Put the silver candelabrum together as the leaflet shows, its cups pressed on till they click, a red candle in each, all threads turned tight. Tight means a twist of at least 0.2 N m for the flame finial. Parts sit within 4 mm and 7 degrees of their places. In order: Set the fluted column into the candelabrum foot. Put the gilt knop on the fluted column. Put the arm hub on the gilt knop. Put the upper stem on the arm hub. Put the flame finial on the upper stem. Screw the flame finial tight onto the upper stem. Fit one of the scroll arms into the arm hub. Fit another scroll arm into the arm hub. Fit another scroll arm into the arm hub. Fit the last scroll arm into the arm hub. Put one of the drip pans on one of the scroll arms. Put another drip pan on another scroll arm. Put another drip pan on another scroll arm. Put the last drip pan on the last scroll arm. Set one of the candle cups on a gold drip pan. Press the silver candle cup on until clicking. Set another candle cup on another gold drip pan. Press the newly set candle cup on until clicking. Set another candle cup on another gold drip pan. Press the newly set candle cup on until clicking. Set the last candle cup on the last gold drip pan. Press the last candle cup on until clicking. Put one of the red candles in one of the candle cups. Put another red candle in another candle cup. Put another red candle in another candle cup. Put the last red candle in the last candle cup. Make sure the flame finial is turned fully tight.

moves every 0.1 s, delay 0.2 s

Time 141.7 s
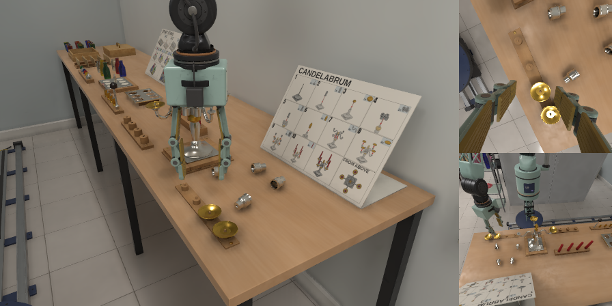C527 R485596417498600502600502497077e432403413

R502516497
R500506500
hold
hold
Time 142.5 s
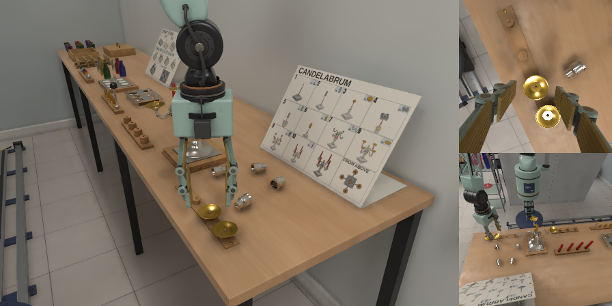C527 R487609412500600500600500500077e440415410

R499507500
hold
hold
R500500500500500499460
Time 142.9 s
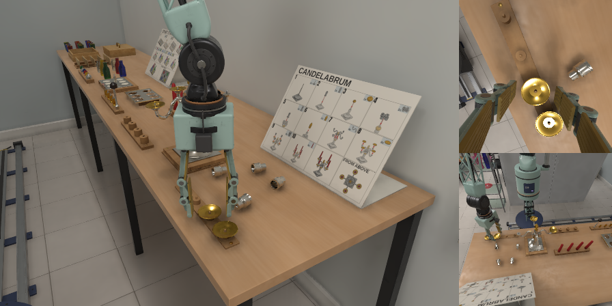C527 R487615412499600500600501500077e444421410

R500500500500500500460
R500500500500500500460
hold
R500500500500500500460
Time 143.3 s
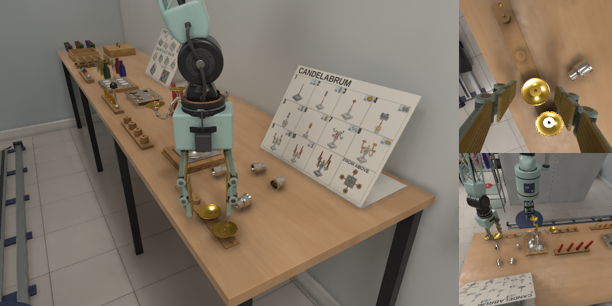C527 R487615412500600500600500500073e444421410

R500500500500500500460
R500500500500500500490
R500500500500500500490
R500500500500500500490
R500500500
hold
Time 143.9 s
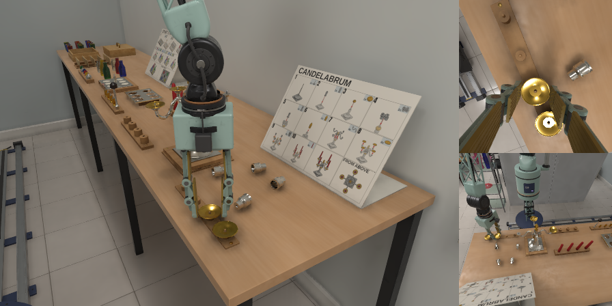C527 R488615412500600500600500500055e444421410

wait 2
R500486501
R500470504
R500455513
R502450523501500501500
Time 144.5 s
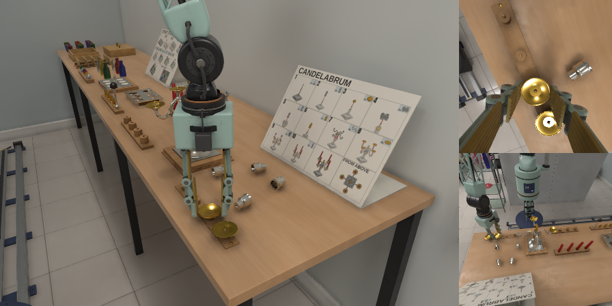C527 R488613413500600500600500500055e442419410

R503449534
R504451542501500502500
R504455548501500502500
R503458550502499502500
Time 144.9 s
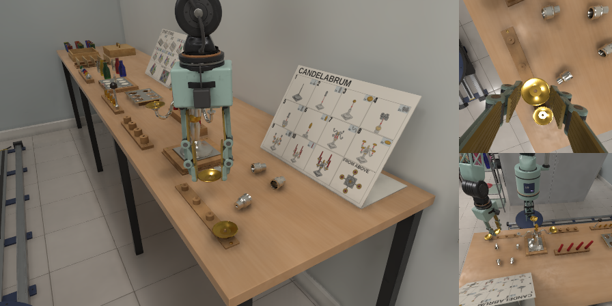C527 R488591422501600501600499499055e431403416

R502462553
R502466555502500502500
R500472558502500502500
R497480556
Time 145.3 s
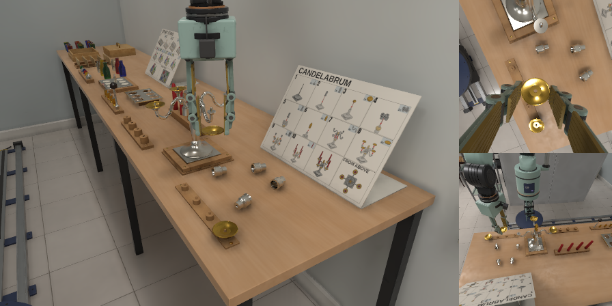C527 R490573443500600501600500500055e421393428

R495493545
R494503530
R496506515
hold
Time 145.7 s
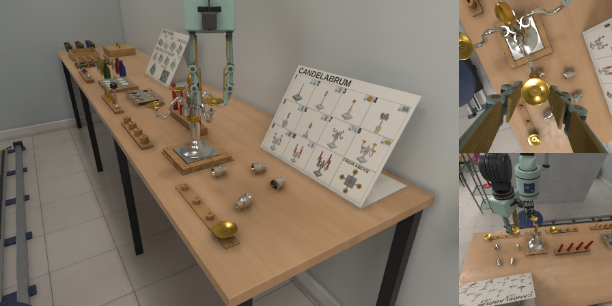C527 R489564464498600501600502500055e416391441

R500500500502500500500
hold
hold
R500504500
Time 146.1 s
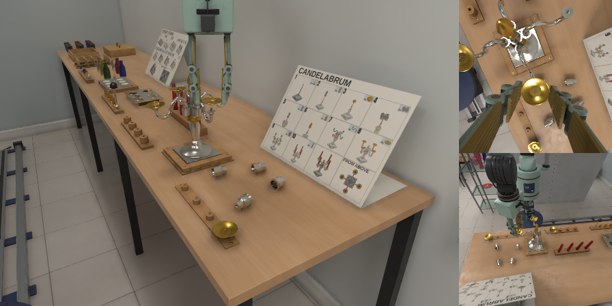C527 R488565470498600503600502500055e416392442

R500508500
R500509501
R500507501
R500508500500500500500
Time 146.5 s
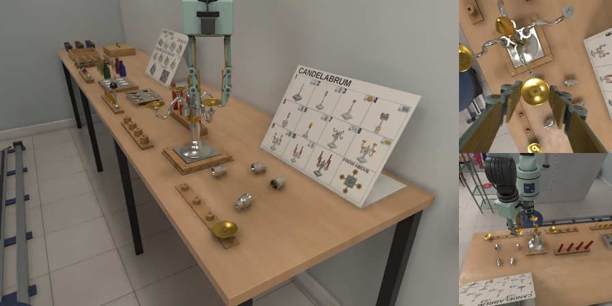C527 R488567470498600503600502500055e417393442

R499509500
R500506500
hold
R500500500
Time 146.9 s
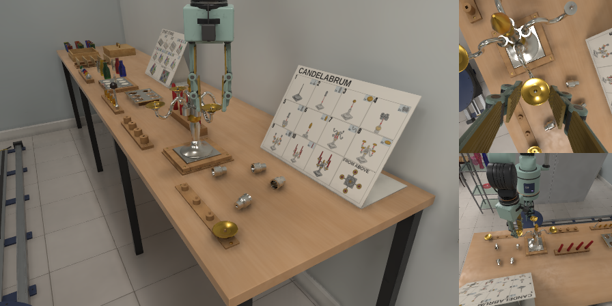C527 R488570470498600503600502500055e419395443

hold
R500500500500500500522
hold
hold
hold
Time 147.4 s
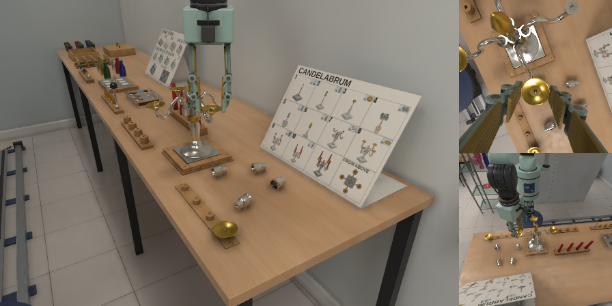C527 R488571470498600503600502500055e419395443

hold
hold
hold
hold
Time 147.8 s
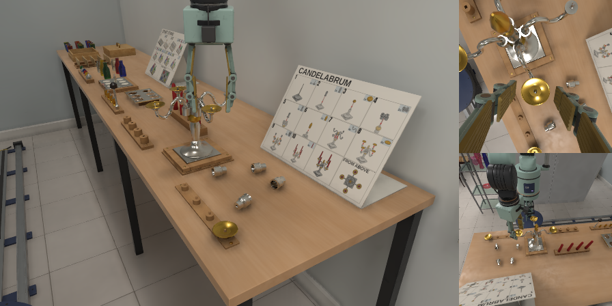C527 R488571470498600503600502500077e419395443

R501488492
R503479481500502500500
R505485464500503500500
R508501450499504500500
R508514443499505500500
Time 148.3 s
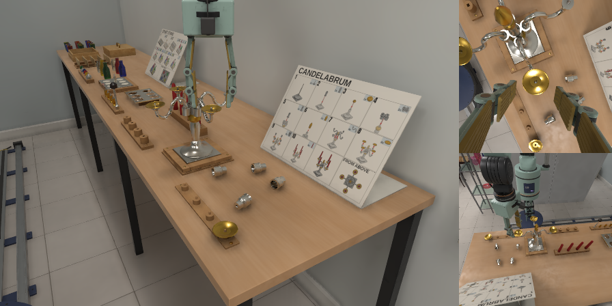C527 R489565464498600503600502498077e417392440

R507520442499506500500
R507525445499506500500
R507528446498506499500
R507529447497506499500
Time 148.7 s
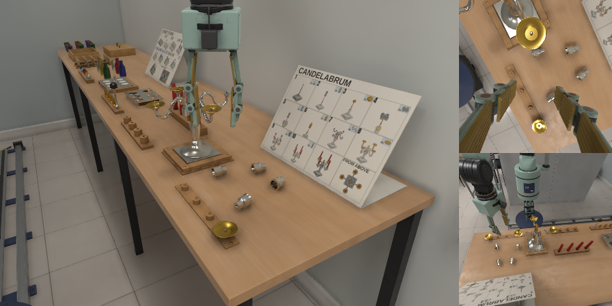C527 R492572440498600503600502490077e421393426

R507532448497507499500
R507534449498506499500
R506536451498505499500
R505538456498505499500
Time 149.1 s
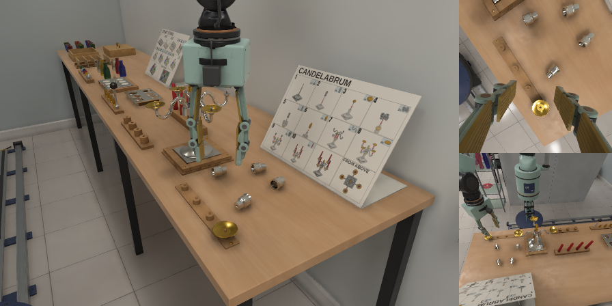C527 R495585417499600502598502481077e430401413

R505538462497504498500
R503532474
R502525487498501499500
R501514495
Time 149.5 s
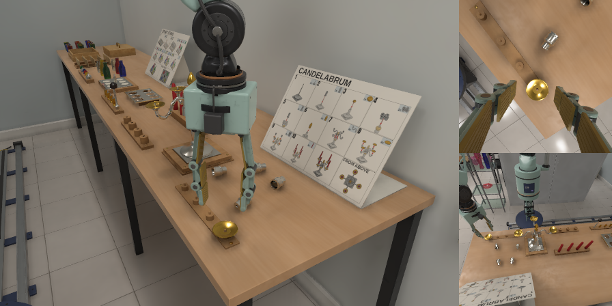C527 R496601398499600501597501475077e438412400

hold
hold
hold
R501511500
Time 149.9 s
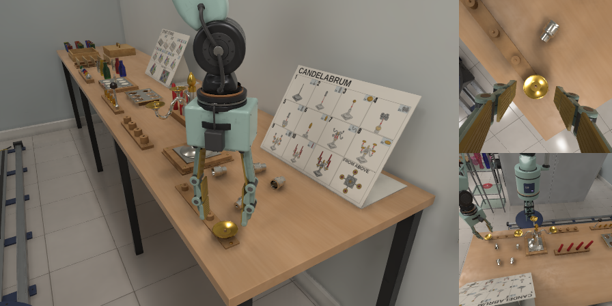C527 R497606396499600500597501474077e442418398

R501520500
R501522500
R499515500500500499500
R499507500
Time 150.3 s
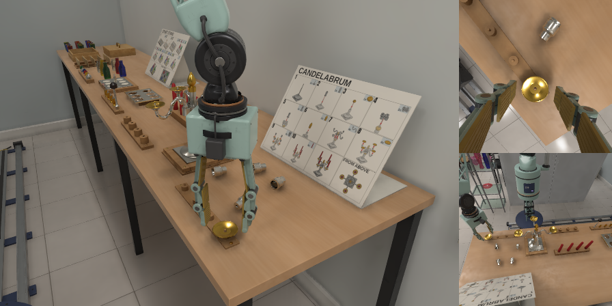C527 R497612396499600500597501474077e444421398

hold
hold
R500500500500500500460
R500500500500500500460
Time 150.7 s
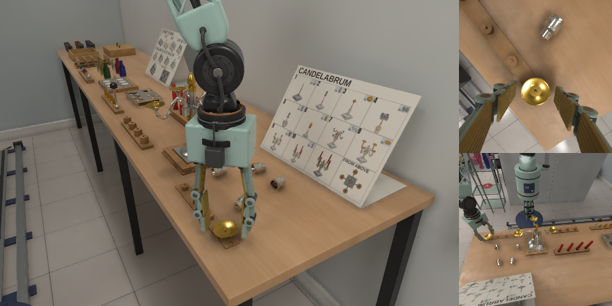C527 R497615396500600500597500474077e446424398

R500500500500500500460
hold
R500500500500500500460
R500500500500500500460
R500500500500500500490
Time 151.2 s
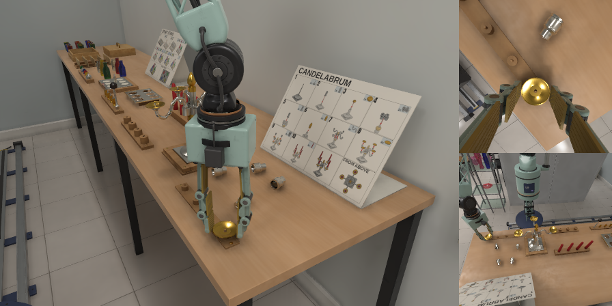C527 R497615396500600500597500474054e445424398

R500500500500500500490
R500500500500500500490
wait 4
R501487501
R502473503
R504460511
R508456520
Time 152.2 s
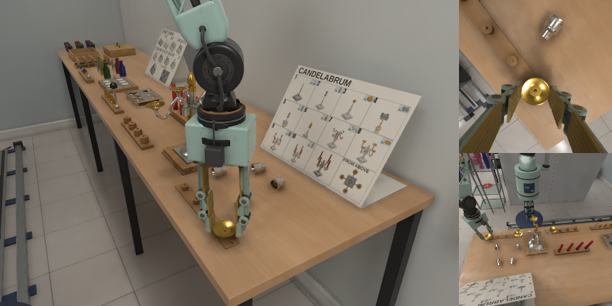C527 R497613396500600500597500474053e445422398

R512455531
R514458540
R514465546500500502500
R513468549
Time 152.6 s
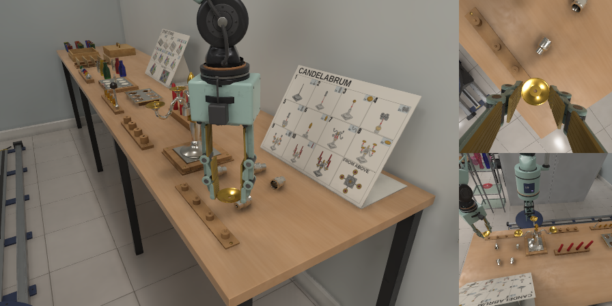C527 R499597402501600500596499474053e437409404

R511472552500500501500
R509474554
R508476556
R506478557501500501500
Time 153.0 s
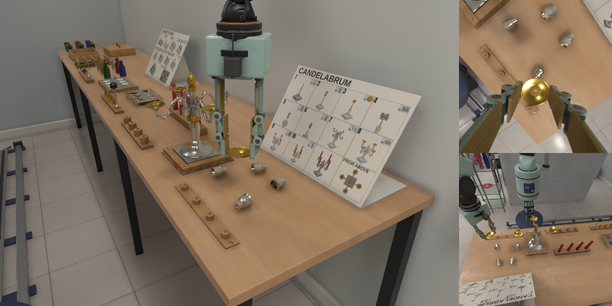C527 R506579425499600499596500474053e432404418

R503481558
R501483558501499501500
R499484558
R497485558501500501500
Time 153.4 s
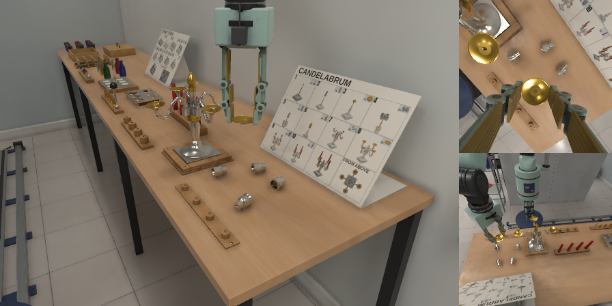C527 R509569450498600498596501473053e428403433

R494487558
R492489558
R489492558501500500500
R487494557
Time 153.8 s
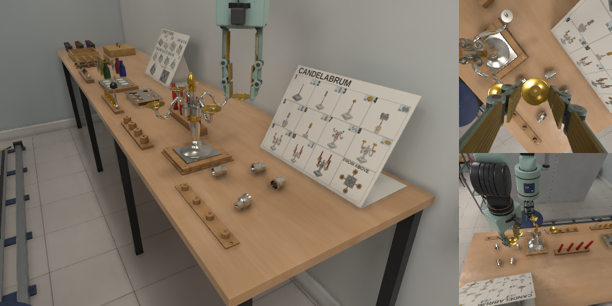C527 R508562476497600497596502474053e424403447

R485500555
R484505549
R487513534501500501500
R491516518
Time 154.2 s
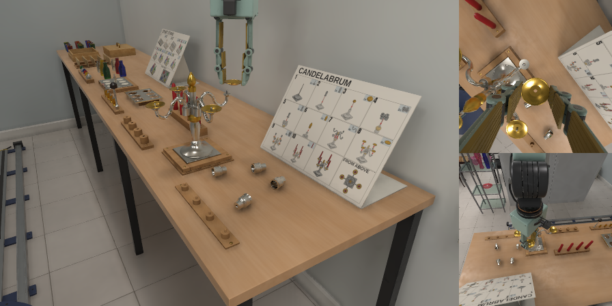C527 R503560501497600497596502474053e420406462

R497511506
R499503501
hold
hold
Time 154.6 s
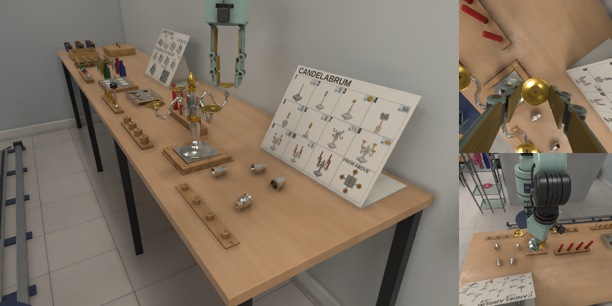C527 R499565512496600497596503474053e420410468

R500504499501500499500
R500507499502500499500
R500508499502500499500
R500507499
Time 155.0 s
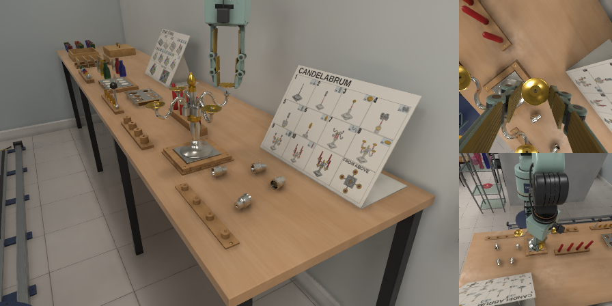C527 R499566511497600498596503474053e420409468

R500508500
R500509500
R500506499
hold
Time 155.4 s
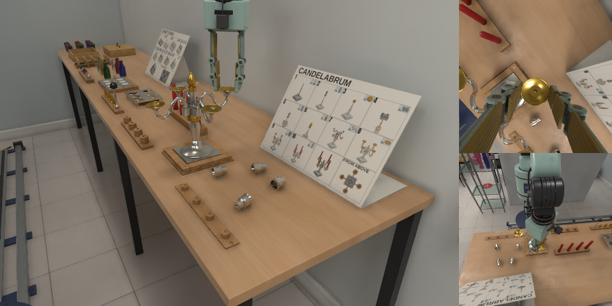C527 R499569511498600500596502474053e421410468

hold
R500501500
R500501500500500500523
hold
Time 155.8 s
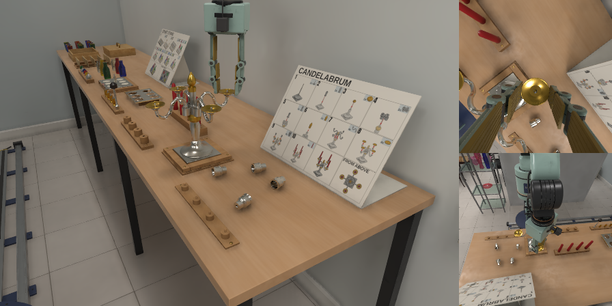C527 R499571511498600500597502474053e421411468

hold
hold
hold
hold
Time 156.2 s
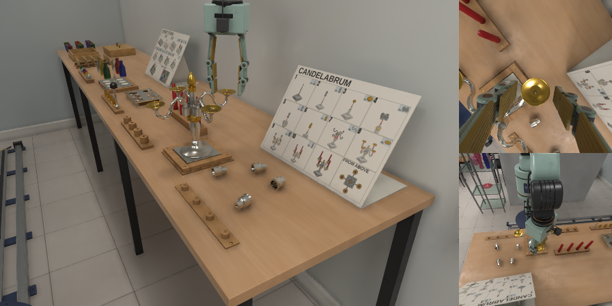C527 R499571511498600500597502474076e421411468

R500484500
R500469500
R500465500
R501474501
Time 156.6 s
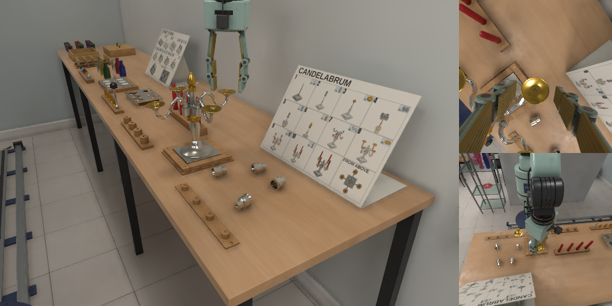C527 R499567511498600500597502474077e420410467

R500487500
hold
hold
R500501500
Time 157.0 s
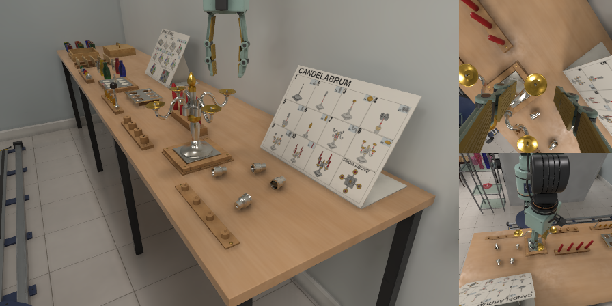C527 R499557511498600500597502474077e416404465

hold
B500506500
B500516500
B500528500
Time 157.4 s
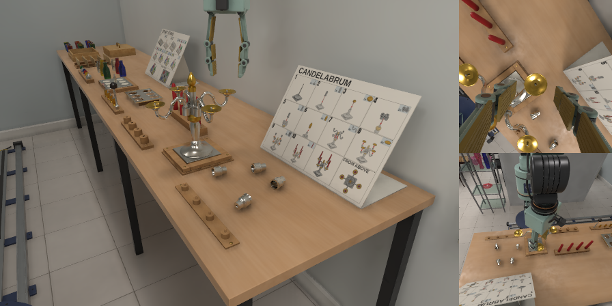C527 R499557511498600500597502474077e417404465

B500538500
B500546499
B500553499
B500558499
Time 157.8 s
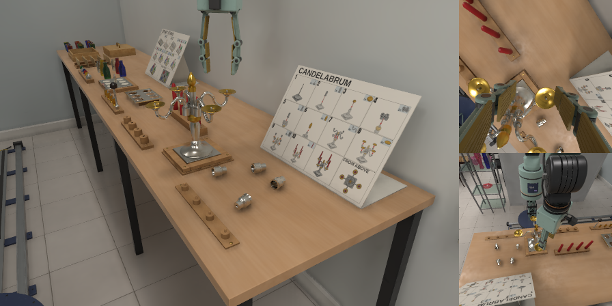C527 R492557523497600500596503474077e411404474

B499560499
B499561499
B500560499
B500555500
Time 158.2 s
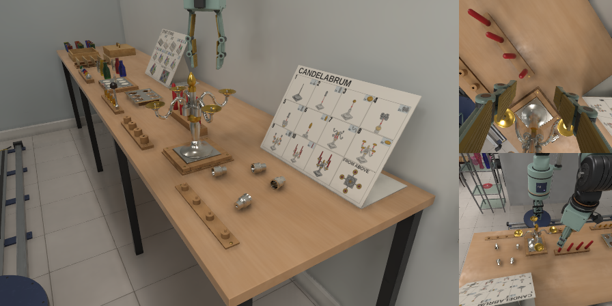C527 R480557544498600500596502474077e399404496

B500549500
B500542499
B499533499
R500500499500500500500 B499522500
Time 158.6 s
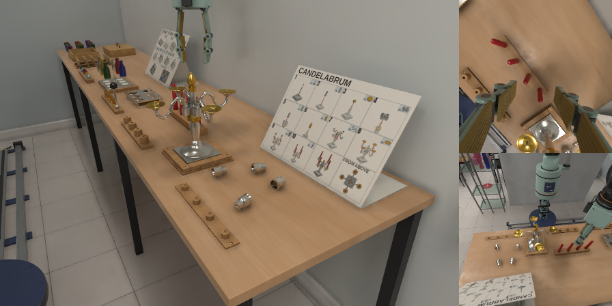C527 R468557565498600499596502473077e387404517

B500511500
hold
hold
hold
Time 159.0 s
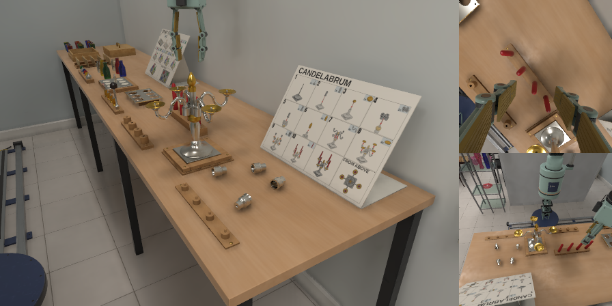C527 R464557572498600499596501473077e381404527

hold
hold
R501500498500500500475
R508501485
R517503470499501500500
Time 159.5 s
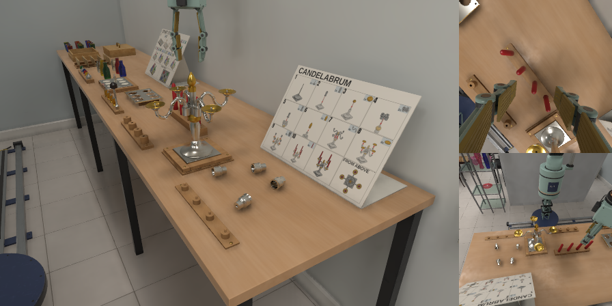C527 R464557571498600499596502473077e381404526

R527504457499503501500
R534504451498504501500
R537503447497504500500
R535504446497505500500
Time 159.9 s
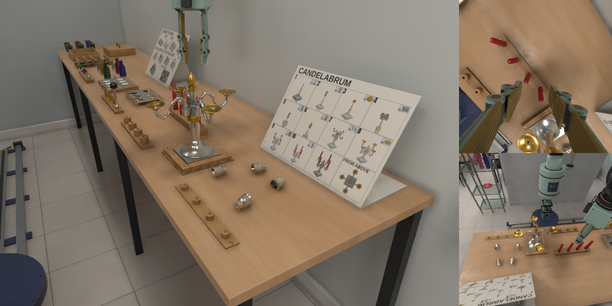C527 R471558560497600498596502471052e386405520

R534504445496506500500
R534504444495506500500
R532505444495506500500
R531506443495507500500
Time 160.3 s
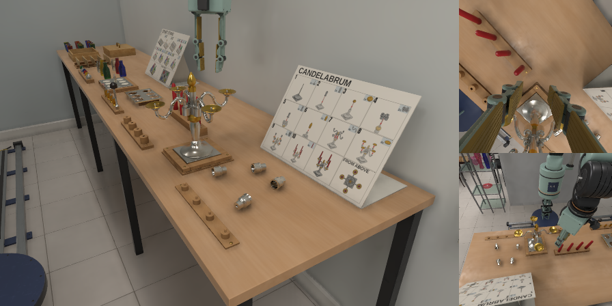C527 R484559539495600496594503465052e396412508

R529507443495507500500
R528508442494507501500
R524509440494507501500
R522511440494507500500
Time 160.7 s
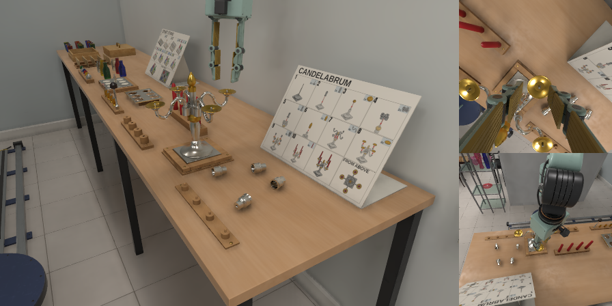C527 R499562510492599490589503455052e405421496

R520512439494507501500
R519514440494507501500
R516518440495506501500
R512520441495506501500
